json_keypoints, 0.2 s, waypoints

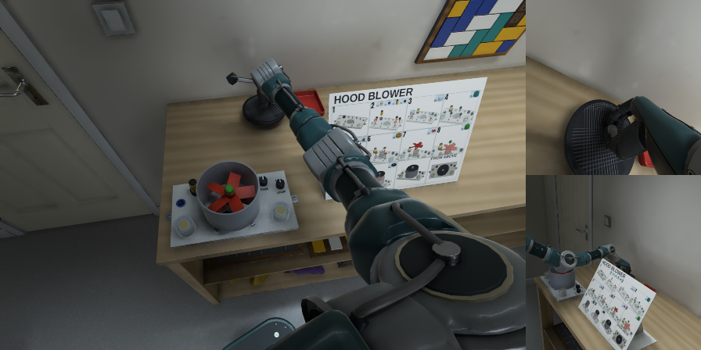R 734 -396 937, 4 -2 -100, 82 -56 5, 16, tips 15 32 124, 24 63 125, 7 62 125, -9 40 58, -21 40 53. Base. Head -30 55. Camera 118 -40 1538, 49 -28 -83, -49 -87 0
{"arm": {"points": [729.5, -394.0, 1057.1, 719.7, -386.2, 936.4, 749.3, -406.5, 938.1], "thumb": [14.9, 31.7, 123.8], "index": [24.1, 62.9, 125.5], "middle": [6.6, 62.4, 124.7], "ring": [-9.5, 40.4, 58.0], "little": [-21.3, 40.2, 52.9]}, "base": [0.0, 0.0, 0.000], "head": [-0.517, 0.968]}

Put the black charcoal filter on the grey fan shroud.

{"arm": {"points": [714.2, -369.4, 1096.8, 709.8, -366.1, 976.5, 728.4, -376.4, 977.4], "thumb": [16.2, 45.8, 119.6], "index": [22.7, 55.3, 123.1], "middle": [6.3, 56.8, 122.5], "ring": [-9.6, 40.4, 57.7], "little": [-21.0, 40.6, 51.8]}}
